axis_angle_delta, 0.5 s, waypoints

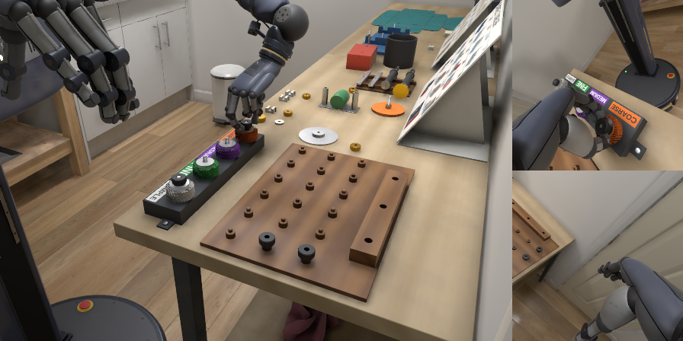R 440 -277 332, 0 0 -100, 100 0 0, 96, tips 15 -12 123, 21 106 124, 4 106 125, -13 107 122, -28 104 102. L 444 247 75, 0 1 -100, 60 80 1, 27, tips 15 -26 124, 24 -67 125, 6 -68 126, -10 -42 59, -22 -40 54. Base. Camera 703 -587 472, -24 83 -51, 96 27 -1

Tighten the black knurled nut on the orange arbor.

right position: 0.0 0.0 0.0
left position: -0.1 0.1 -0.1; rotation: 0.00 0.00 1.00 56.6; gripper: 2.7; thumb: 0.0 0.0 0.0; index: 0.0 0.0 0.0; middle: 0.0 0.1 0.0; ring: 0.0 0.1 0.6; little: 0.1 0.1 0.6
base: 0.0 0.0 0.0
